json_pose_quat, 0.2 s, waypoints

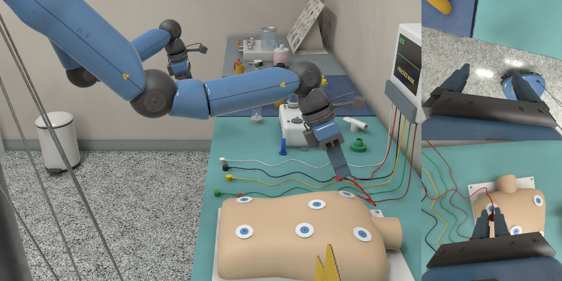R 706 -305 143, 33 -30 -90, -31 -93 20, 16. L 504 376 124, 24 -1 -97, -27 -96 -6, 94. Base. Camera 227 -1056 633, 21 88 -43, 97 -25 -3
{"right": {"position": [0.706, -0.305, 0.143], "rotation": [0.128, 0.964, -0.136, 0.188], "gripper": 0.016}, "left": {"position": [0.504, 0.376, 0.124], "rotation": [0.014, -0.982, 0.141, -0.121], "gripper": 0.094}, "base": [0.000, 0.000, 0.000]}

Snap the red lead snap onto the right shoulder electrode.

{"right": {"position": [0.717, -0.310, 0.133], "gripper": 0.000}}
